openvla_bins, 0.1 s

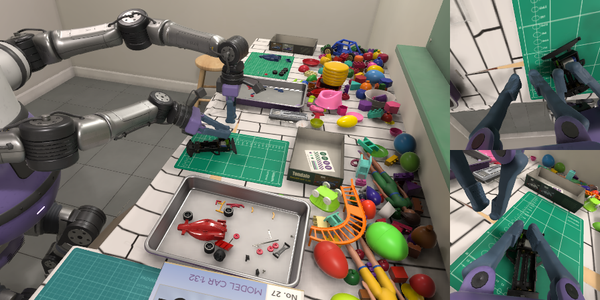R 0 -54 976, 88 31 35, 12 59 -80, 8. L 19 -105 1026, -2 81 58, -17 57 -80, 16. Camera 573, 2 -81 -58

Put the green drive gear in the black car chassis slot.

120 124 119 128 128 128 74 128 124 125 128 128 128 74
